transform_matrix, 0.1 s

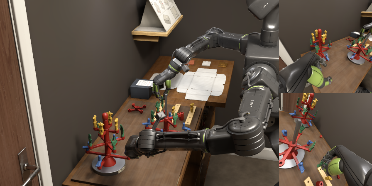R 465 -108 166, 1 1 -100, 89 46 1, 0, tips 15 39 124, 23 54 126, 5 54 125, -10 41 57, -22 41 52. L 414 352 165, -19 -58 -79, -95 31 0, 23, tips 15 -20 125, 15 -73 125, 7 -43 74, -10 -41 66, -22 -39 60. Base. Camera 82 1457 926, 27 -87 -42, -96 -29 -3
right matrix: -0.457 0.889 0.009 0.465 0.889 0.457 0.006 -0.108 0.001 0.010 -1.000 0.166; gripper: 0.000; thumb: 0.015 0.039 0.124; index: 0.023 0.054 0.126; middle: 0.005 0.054 0.125; ring: -0.010 0.041 0.057; little: -0.022 0.041 0.052
left matrix: -0.247 -0.950 -0.190 0.414 -0.753 0.312 -0.579 0.352 0.609 0.000 -0.793 0.165; gripper: 0.023; thumb: 0.015 -0.020 0.125; index: 0.015 -0.073 0.125; middle: 0.007 -0.043 0.074; ring: -0.010 -0.041 0.066; little: -0.022 -0.039 0.060
base: 0.000 0.000 0.000

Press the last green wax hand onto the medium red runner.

right matrix: -0.584 0.812 0.007 0.423 0.812 0.584 0.006 -0.073 0.001 0.009 -1.000 0.192; thumb: 0.018 0.059 0.116; index: 0.021 0.043 0.121; middle: 0.005 0.045 0.120; ring: -0.011 0.042 0.056; little: -0.022 0.042 0.051
left matrix: -0.247 -0.950 -0.190 0.414 -0.754 0.312 -0.578 0.352 0.609 0.001 -0.793 0.165; thumb: 0.015 -0.021 0.125; index: 0.016 -0.073 0.125; middle: 0.006 -0.044 0.074; little: -0.021 -0.039 0.059
